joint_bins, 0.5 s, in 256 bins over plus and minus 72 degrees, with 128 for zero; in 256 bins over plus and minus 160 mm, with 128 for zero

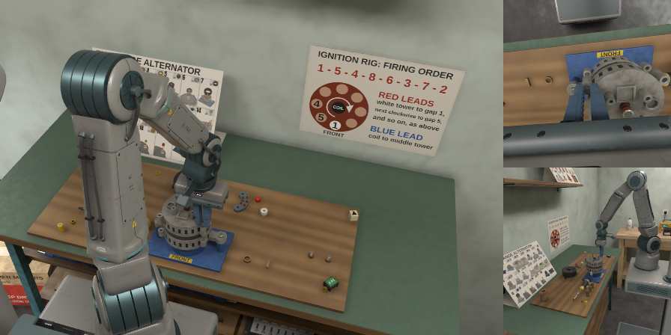R joints -38 12 -45 138 14 34 162, 375 -24 164, 0 -1 -100, 2 100 -1, 9. Torso joints 589. Base. Camera -416 -314 1087, 73 17 -67, 26 -96 4

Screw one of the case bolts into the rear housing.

128 128 128 128 128 128 127 44 128 128 128 128
